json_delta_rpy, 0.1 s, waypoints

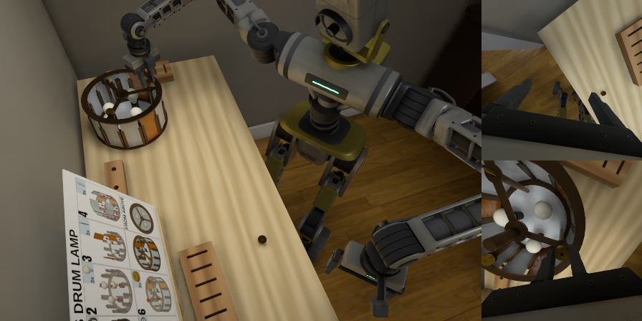R 210 -577 178, 0 0 -100, -100 6 0, 26. L 460 280 242, 0 0 -100, 13 -99 1, 110. Base. Camera 785 169 969, -50 -30 -81, -56 83 4

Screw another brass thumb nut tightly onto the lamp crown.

{"right": {"position": {"x": 0.6, "y": 0.3, "z": -7.3}, "rotation": {"roll": -0.2, "pitch": -0.1, "yaw": -0.2}, "grip": 0.00}, "left": {"position": {"x": -0.1, "y": -0.1, "z": 0.2}}}
